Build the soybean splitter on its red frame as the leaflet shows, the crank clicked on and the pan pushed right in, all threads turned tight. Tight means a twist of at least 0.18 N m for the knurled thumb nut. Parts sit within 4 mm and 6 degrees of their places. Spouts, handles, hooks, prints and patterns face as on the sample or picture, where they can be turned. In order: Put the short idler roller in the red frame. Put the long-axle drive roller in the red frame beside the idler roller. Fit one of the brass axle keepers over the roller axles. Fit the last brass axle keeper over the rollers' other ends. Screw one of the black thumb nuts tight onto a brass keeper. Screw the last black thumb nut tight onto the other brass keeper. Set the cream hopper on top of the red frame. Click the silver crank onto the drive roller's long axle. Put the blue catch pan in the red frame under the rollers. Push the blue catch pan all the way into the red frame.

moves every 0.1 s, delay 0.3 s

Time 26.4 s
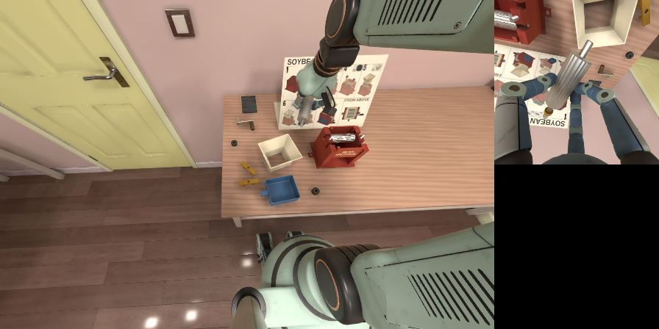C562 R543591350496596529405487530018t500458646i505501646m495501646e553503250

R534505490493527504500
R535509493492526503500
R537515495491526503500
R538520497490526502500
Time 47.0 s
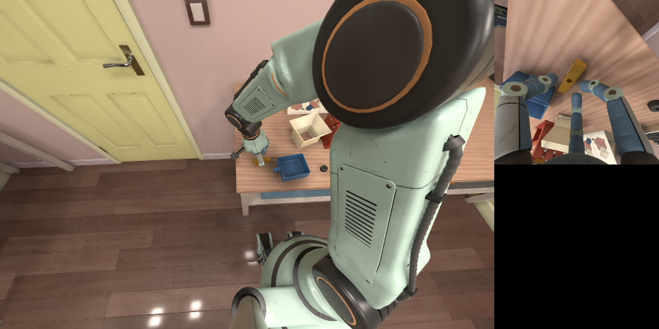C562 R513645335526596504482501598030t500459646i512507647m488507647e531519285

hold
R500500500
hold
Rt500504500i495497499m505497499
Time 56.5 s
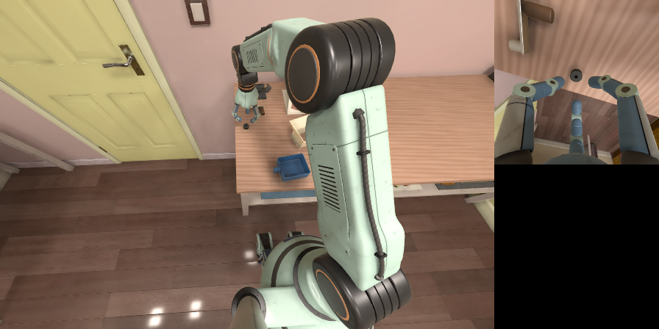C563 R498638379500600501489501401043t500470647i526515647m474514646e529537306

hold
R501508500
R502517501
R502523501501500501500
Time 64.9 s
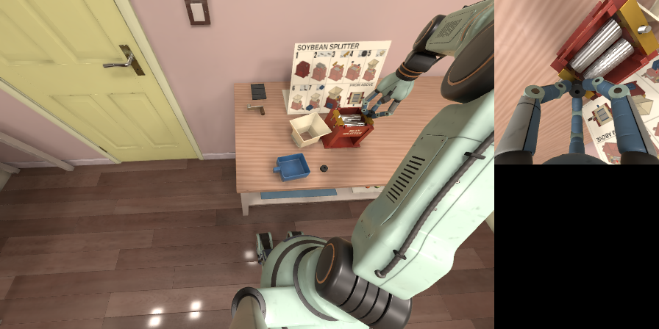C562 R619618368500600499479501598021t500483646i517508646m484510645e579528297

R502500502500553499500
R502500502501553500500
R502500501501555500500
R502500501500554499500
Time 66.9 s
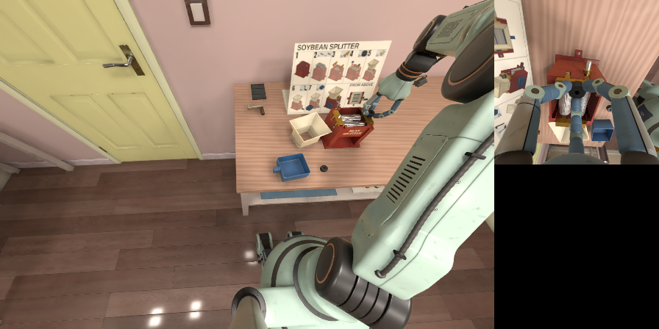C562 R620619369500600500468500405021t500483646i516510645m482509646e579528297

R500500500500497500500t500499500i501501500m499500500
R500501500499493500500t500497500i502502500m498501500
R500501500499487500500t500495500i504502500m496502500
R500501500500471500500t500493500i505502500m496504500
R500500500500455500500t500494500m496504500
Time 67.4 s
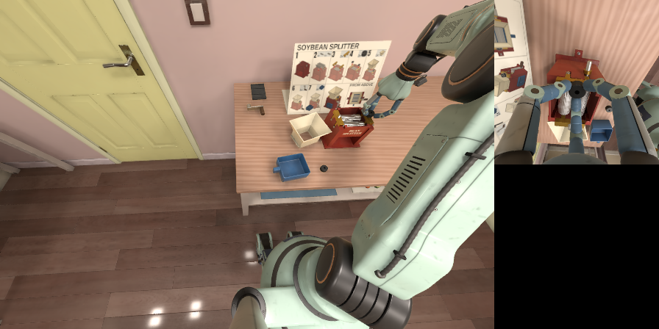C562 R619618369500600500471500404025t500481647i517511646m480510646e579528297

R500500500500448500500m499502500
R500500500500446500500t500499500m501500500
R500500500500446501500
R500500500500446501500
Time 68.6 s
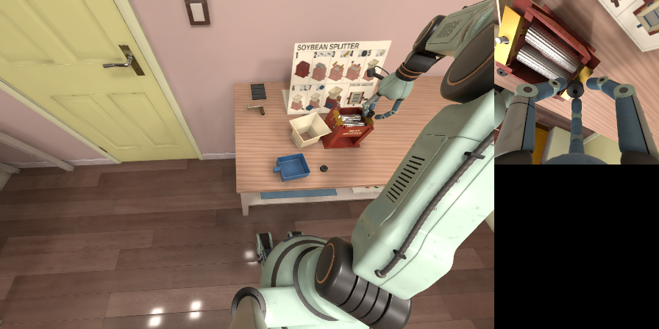C562 R620619369500600499595501530036t500474646i522513646m478513646e579528297

R500500500500446501500
R500500500500446500500
R500500500500447500500
R500500500500446500500
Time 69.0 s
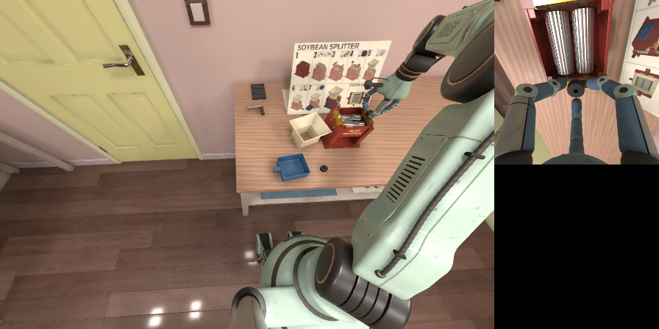C562 R619619369499600499543501590036t500474646i522513646m478513646e579528297

R500500500500446500500
R500500500500445500500
R500500500500446500500
R500500500500445500500
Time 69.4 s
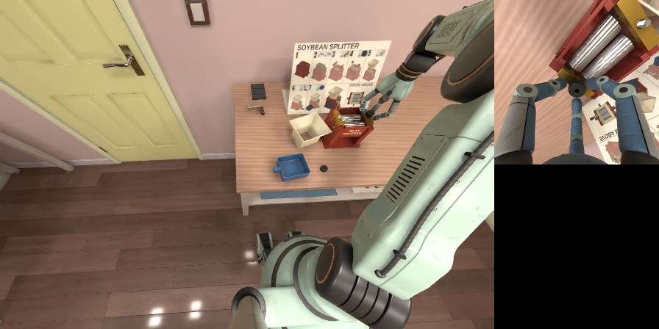C562 R620619369500600499463500593036t500474646i522513646m478513646e579528297

R500500500500446500500
R500500500500445500500
R500500500500446500500
R500500500500446500500
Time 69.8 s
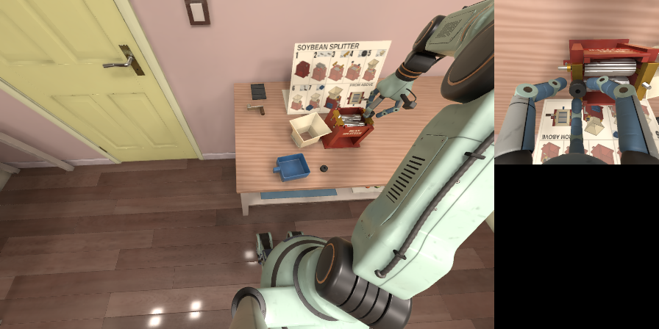C562 R620619369500600499407500536036t500474646i522513646m478513646e579528297

R500500500500445500500
R500500500500449500500
R500500500500470500500
R500500500500490500500
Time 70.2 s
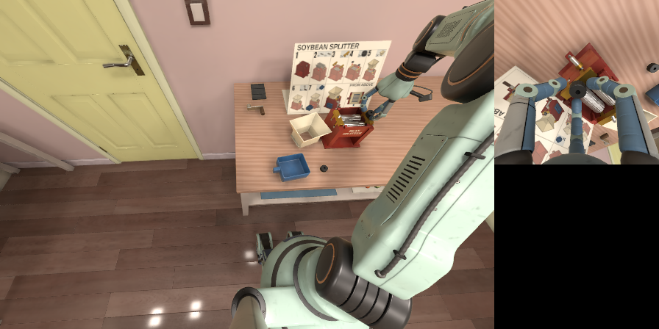C562 R620619369500600499411500455036t500474646i522513646m478513646e579528297

hold
hold
R500500500500501500500t500505500i497498500m504498500
R500499499500503500500
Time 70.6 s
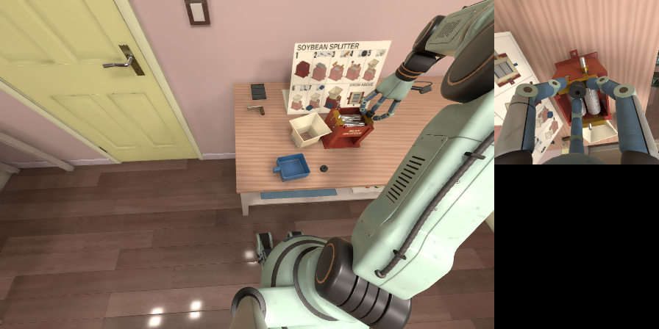C562 R620619369500600499434499425036t500474646i522513646m478513646e579528297

R499499499500505500500t500505500m504498500
R499500499500509500500t500505500i497498500m504498500
R500500500500526500500t500505500i497498500m504497500
R500500500500545500500t500499500i497498501m500499500
R500500499500553500500t500501499i501500500m501499499
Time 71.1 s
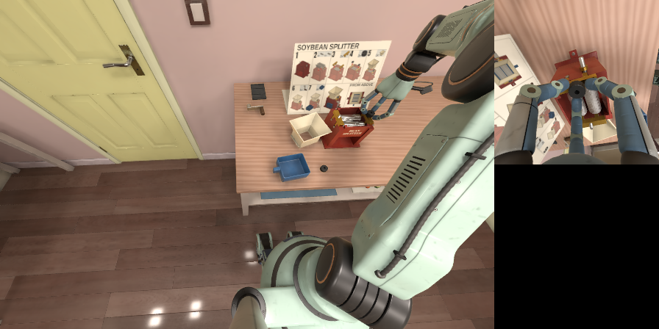C562 R619619368500600500430500428029t500479646i520512646m481511647e579528297

R500500499500555500500t500510496i490494495m512493494
R500500500500555500500t500519491i480489488m522486487
R500500500500554500500t500524487i473485481m529482480
R500500500500555500500i473485482m527482481
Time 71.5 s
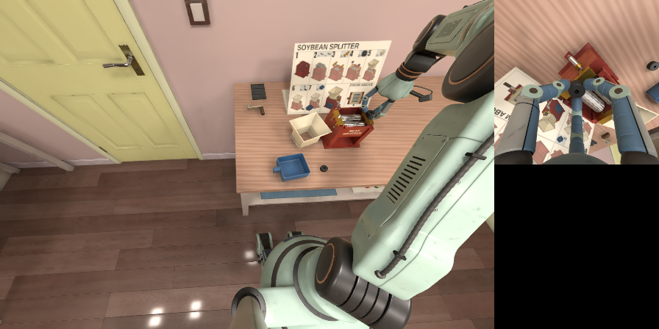C562 R619618368500600500403500477026t500479647i518510647m482511647e579528296

R500499500500554500500
R500499500500555500500
R500499500500555500500
R500499500500553500500
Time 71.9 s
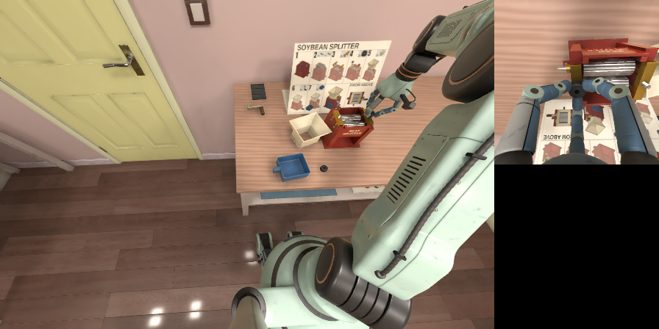C562 R619619368500600500417500557021t500482646i517509645m484511646e579528296

R500499500500553500500
R500499501500554500500
R501499501500554500500
R501499500500555500500
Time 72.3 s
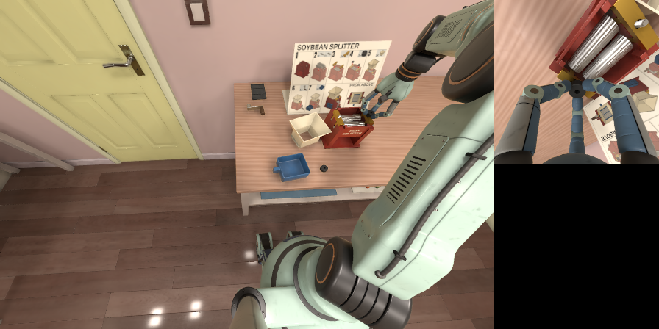C562 R619619368500600499486501599021t500482646i517509645m485511646e579528296

R501499500500554500500
R501499500500554500500
R501499500500554499500i473487483m525482481
R501499500500554499500
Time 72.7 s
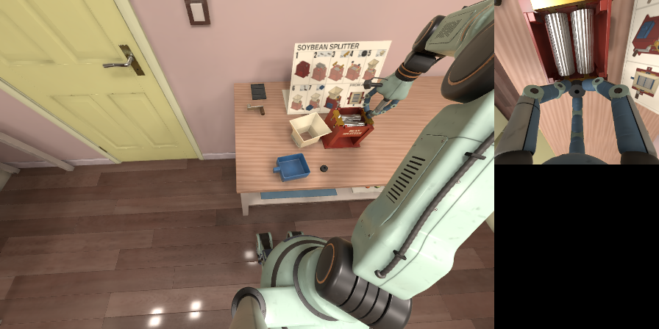C562 R619619368499600499563501577021t500482646i517508645m485511646e579528297

R501499500500554500500
R501499500500555500500
R501499500500554499500
R501499499500554499500
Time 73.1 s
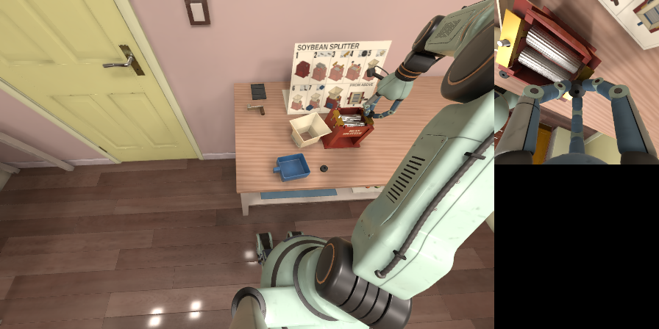C562 R619619368500600499600500506021t500482646i517509645m484510646e579528297

R501499499500554499500
R501499499500554500500
R501499499500554500500
R501499499500554499500
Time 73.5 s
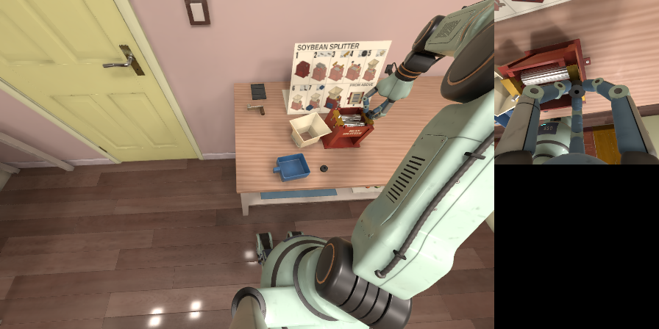C562 R619619368500600499572500430021t500482646i516509645m484510646e579528297

R500499499500550499500
R500499499500531500500
R500499499500511500500
hold
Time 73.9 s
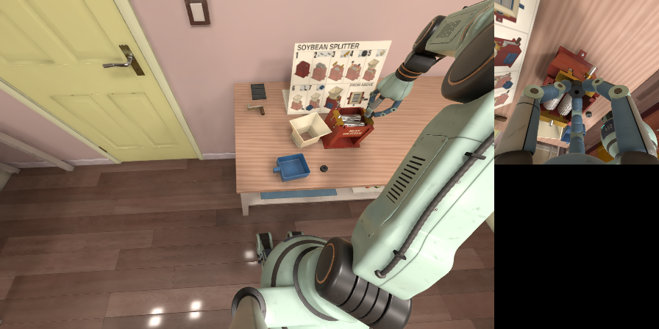C563 R619619368500600499497499400021t500482646i516509645m484510646e579528296

hold
Rt500518491i480490489m521486487
R500499499500497500500t500506498i493496497m508495497
R500499499500493500500t500499500i501500500m499500500
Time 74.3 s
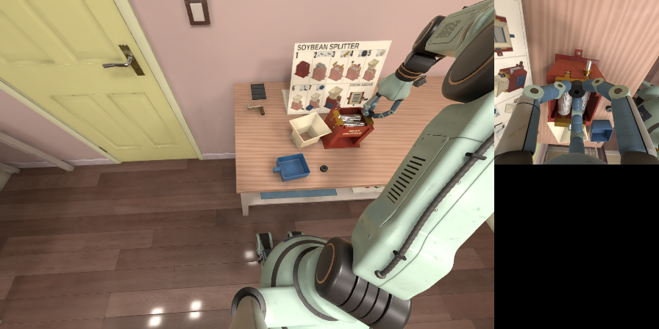C563 R619619368500600500470500405021t500482646i516509645m484510646e579528296

R500500499499487500500t500497500i503501500m498501500
R500500500499471500500t500496499i504502499m496503499
R500500500500455500500t500495499i505503500m496503499
R500500500500448500500t500495500i503502501m496503500
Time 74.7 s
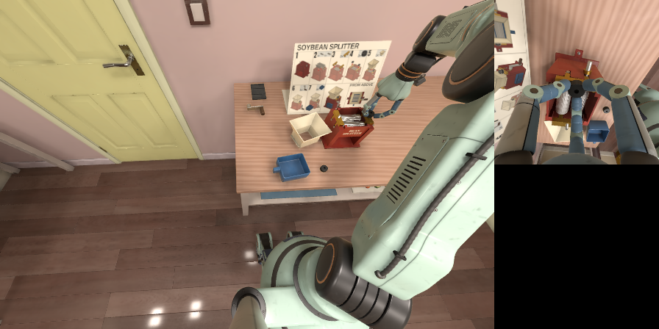C562 R619619368500600500477500403025t500480647i517510646m482510647e579528296

R500500500500446501500t500497500i502502501m498501500
R500501500500446501500
R500500500500446500500
R500500500500447500500
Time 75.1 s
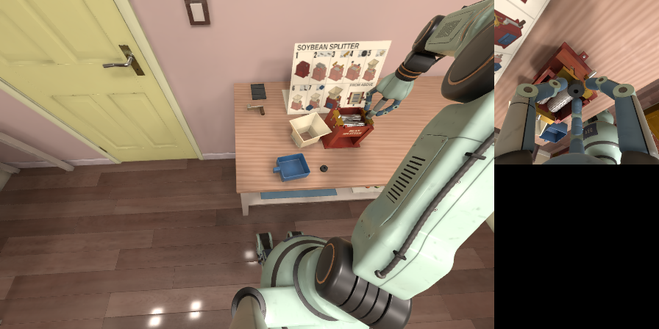C562 R619619368500600499542499409035t500474646i522512646m478513646e579528297

R500500500500446501500
R500500500500446501500
R500500500500447500500
R500500500500446500500
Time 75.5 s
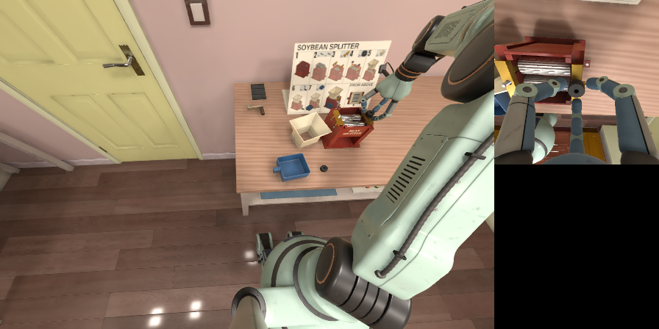C562 R619619368500600499596500471036t500474646i522513646m478513646e579528297

R500500500500446500500
R501500500500446500500
R500500500500445501500
R500500500500446501500
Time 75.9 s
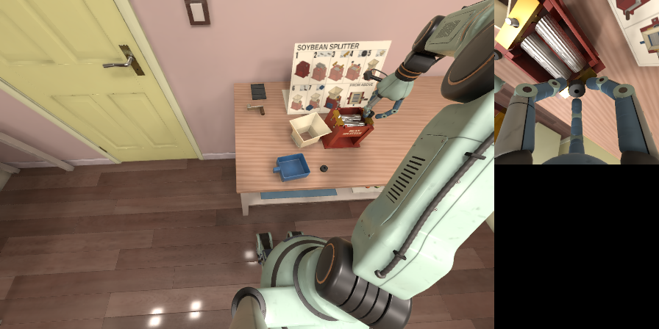C562 R619619368500600499587501549036t500474646i522513646m478513646e579528297

R500500500500447500500
R500500500500446500500
R500500500500447500500
R500500500500446500500
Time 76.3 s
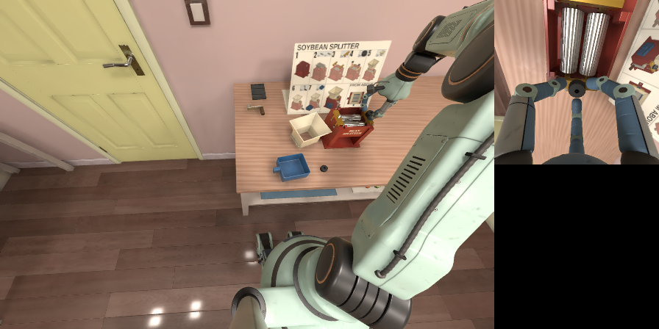C562 R619619368499600499523501597036t500474646i522513646m478513646e579528297

R500500500500445500500
R500500500500446500500
R500500500500446500500
R500500500500446500500
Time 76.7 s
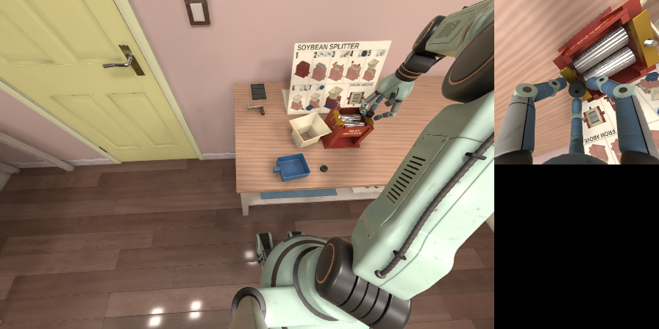C562 R619619368500600499444500583036t500474646i522513646m478513646e579528297

R500500500500447500500
R500500500500446500500
R500500500500446500500
R500500500500445500500
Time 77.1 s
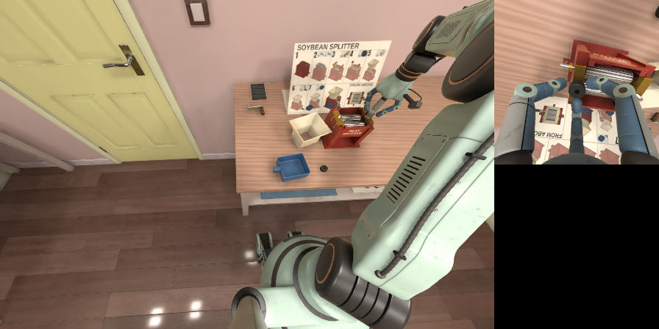C562 R619619368500600500401500515036t500474646i522513646m478513646e579528297

R500500500500449500500
R500500500500469500500
R500500500500490500500
hold
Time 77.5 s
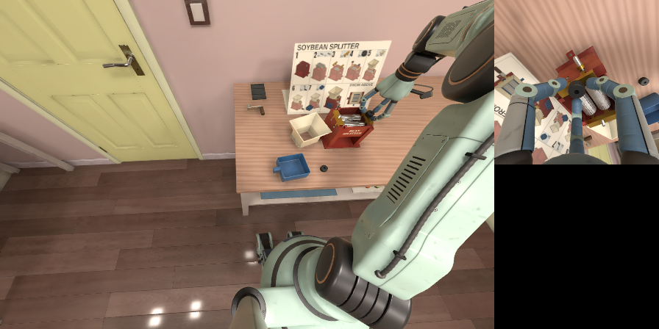C562 R619619368500600500421499438036t500474646i522513646m478513646e579528297

hold
R500500500500501500500t500504501i497498501m503498501
R500500500500502500500
R500500500500505500500t500504500i496498500m504498500
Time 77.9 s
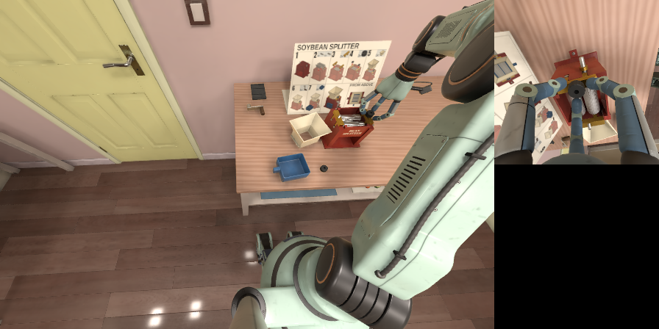C562 R619619368500600499434499425036t500474646i522513646m478513646e579528297

R500500500500510500500t500506500i495497500m505497500
R500500500500527500500i495497500m505497500
R500500500500544500500t500505500i495497500m500499500
R500500500500552500500t500505498i493496497m506495497
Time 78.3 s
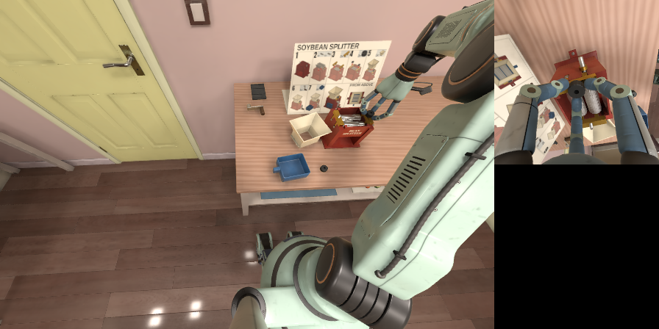C562 R619619368500600499429499429028t500478647i519511647m481511647e579528297

R500500500500554500500t500514492i482490489m518489489
R500500500500553500500t500521488i473485481m527483482
R500500500500555500500t500523487i472484479m529483480
R500499501500554500500
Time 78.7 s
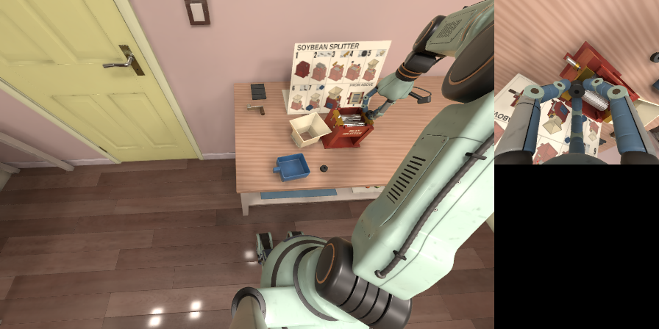C562 R619619368500600500401500488024t500481647i517510648m482511647e579528297

R500499501500554500500
R501499500500555500500
R501499500500554500500m527483481
R501499500500554500500
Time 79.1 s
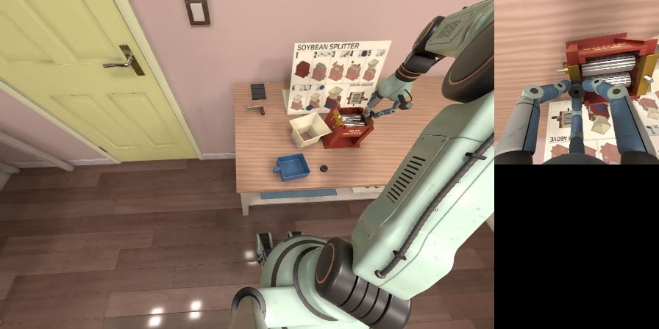C562 R619619368499600500424500565021t500482646i516509646m484510646e579528297

R501499500500555500500
R501499500500554500500
R501499500500554500500
R501499500500554500500
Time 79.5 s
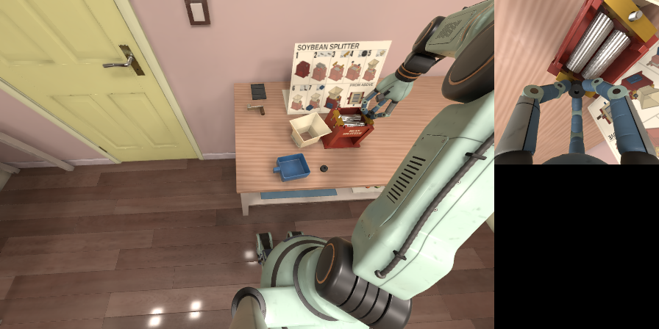C562 R619619368499600500496500600021t500482646i516509646m484510646e579528296

R501499500500554500500
R501499500499554500500
R501499500499554500500
R501499499500555499500
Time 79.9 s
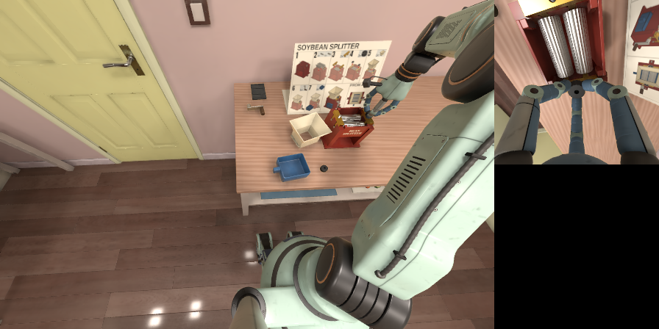C562 R619619368499600500571501570021t500482646i516509646m484510646e579528296

R501499499500555499500
R501499499500554500500
R501498499500554500500
R501498499500555499500
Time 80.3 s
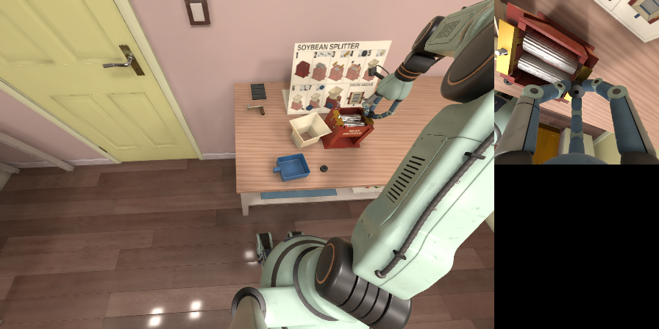C563 R619619368500600499600500495021t500482646i516509646m484510646e579528297

R500499499500555499500
R500498499500554500500
R500498499500554500500
R500498499500554499500
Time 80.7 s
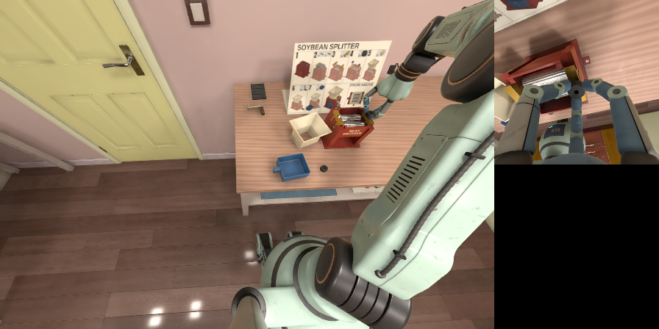C563 R619619368500600499564500423021t500482646i516509646m483510646e579528297

R500498499500550499500
R500498500500531500500
hold
R500498500500502500500
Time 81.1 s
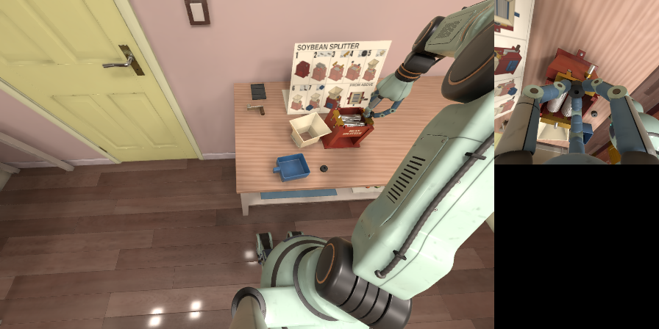C563 R619619368500600500487500401021t500482646i516509646m483510646e579528296

hold
hold
hold
hold
